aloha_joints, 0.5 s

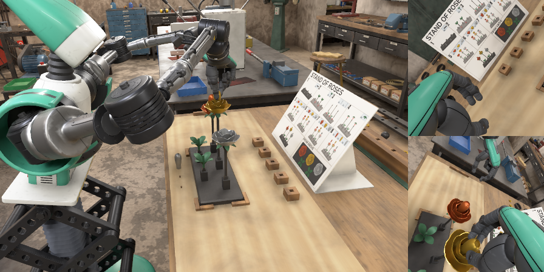R joints 123 34 -87 93 115 -68 -10, 496 8 292, 1 -1 -100, 31 95 -1, 15, tips 14 32 124, 24 62 125, 7 62 124, -10 40 61, -21 39 55. L joints 133 75 -110 102 99 -63 3, 549 319 215, 0 0 -100, -91 41 0, 30, tips 15 -24 124, 23 -69 125, 6 -69 125, -10 -40 66, -21 -39 60. Torso joints 189. Base. Camera 360 -895 598, 9 89 -44, 99 -12 -4
[2.328, 1.301, -1.912, 1.778, 1.724, -1.092, 0.053, 0.32, 0.015, -0.024, 0.124, 0.023, -0.069, 0.125, 0.006, -0.069, 0.125, -0.010, -0.040, 0.066, -0.021, -0.039, 0.060, 2.142, 0.594, -1.512, 1.628, 2.007, -1.183, -0.178, 0.16, 0.014, 0.032, 0.124, 0.024, 0.062, 0.125, 0.007, 0.062, 0.124, -0.010, 0.040, 0.061, -0.021, 0.039, 0.055, 0.189, 0.000, 0.000, 0.000]

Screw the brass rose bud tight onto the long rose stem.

[2.330, 1.302, -1.911, 1.779, 1.724, -1.094, 0.053, 0.32, 0.015, -0.024, 0.124, 0.023, -0.069, 0.125, 0.006, -0.069, 0.125, -0.010, -0.040, 0.066, -0.021, -0.039, 0.060, 2.256, 0.620, -1.612, 1.747, 1.848, -1.106, 0.253, 0.00, 0.018, 0.049, 0.118, 0.022, 0.052, 0.122, 0.006, 0.054, 0.122, -0.010, 0.041, 0.057, -0.021, 0.040, 0.052, 0.189, 0.000, 0.000, 0.000]
